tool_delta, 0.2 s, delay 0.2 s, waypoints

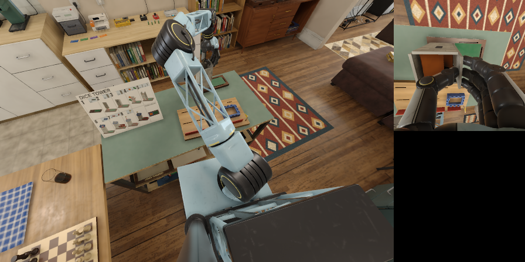R 98 618 926, 15 99 6, 91 -16 37, 0, tips 0 -11 175, 30 12 178, 0 12 177, -30 11 178. Camera 844, 0 87 49, 100 0 0

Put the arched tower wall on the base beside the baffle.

R500498509t500528484i500484493m500485494r500484493
